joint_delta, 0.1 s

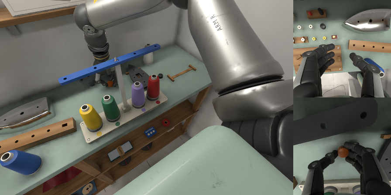R joints 118 18 -126 87 -64 26 -114, 603 -135 25, 4 0 -100, 1 -100 0, 23, tips 0 -19 144, 23 14 146, 0 22 147, -23 15 145. L joints 143 68 -121 119 -84 14 -139, 491 363 152, 29 -4 -96, -14 -99 0, 39, tips 0 29 145, 23 -28 146, 0 -28 146, -23 -28 147. Torso joints 562. Base. Camera 119 -39 482, 53 -34 -78, -54 -84 0

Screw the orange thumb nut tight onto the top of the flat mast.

R520523512550506456527485t500506498i500499500m500491497r500500500 L500500500500500500500501t500500500i500500500m500500500r500501500 B500500500
